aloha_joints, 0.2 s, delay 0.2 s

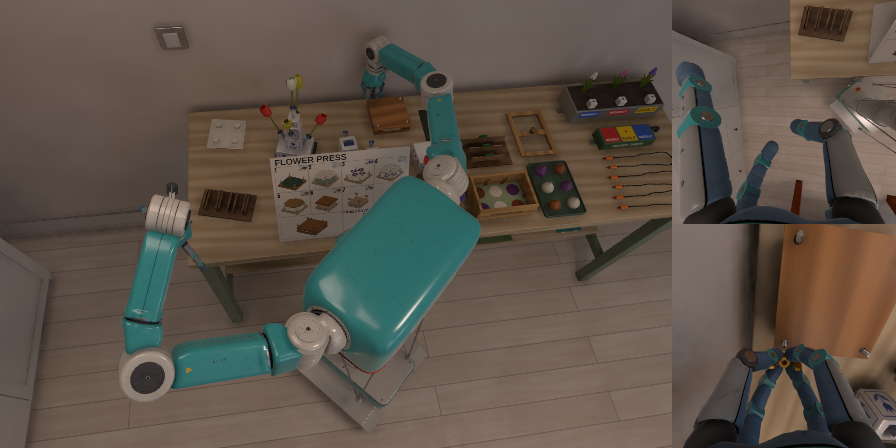R joints 61 70 -71 48 98 -77 -113, 498 -609 80, -1 0 -100, -20 98 1, 9, tips 0 -11 123, 11 0 123, 0 12 123, -11 0 123. L joints 91 78 -48 112 -79 104 -33, 423 299 411, 33 0 -94, -1 -100 0, 24, tips 0 19 123, 94 0 110, 0 -18 123, -96 0 108. Torso joints 512. Base. Camera -118 429 1390, 26 -37 -89, -77 -64 4
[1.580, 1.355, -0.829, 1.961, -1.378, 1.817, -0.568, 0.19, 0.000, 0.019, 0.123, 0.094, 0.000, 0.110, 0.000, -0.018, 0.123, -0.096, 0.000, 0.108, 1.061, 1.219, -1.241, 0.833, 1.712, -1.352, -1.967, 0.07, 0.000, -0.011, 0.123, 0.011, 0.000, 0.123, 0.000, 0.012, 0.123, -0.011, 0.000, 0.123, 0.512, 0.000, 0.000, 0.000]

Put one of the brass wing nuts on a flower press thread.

[1.580, 1.354, -0.829, 1.961, -1.378, 1.817, -0.568, 0.19, 0.000, 0.018, 0.123, 0.097, 0.000, 0.108, 0.000, -0.019, 0.123, -0.097, 0.000, 0.109, 1.048, 1.205, -1.239, 0.801, 1.714, -1.345, -1.988, 0.00, 0.000, -0.003, 0.119, 0.000, 0.000, 0.118, 0.000, 0.002, 0.118, -0.002, 0.000, 0.118, 0.512, 0.000, 0.000, -0.001]
